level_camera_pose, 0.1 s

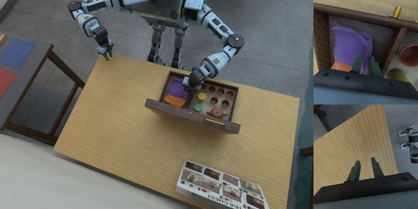R -469 1132 801, -6 98 -17, 48 18 86, 32. L 66 1184 545, -23 97 8, 91 25 -33, 22. Base. Camera 1222, -11 93 35, 99 11 0
R383783450494598483548518586032 L517796386477597508591525467022 B500500500

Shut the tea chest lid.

L518796386
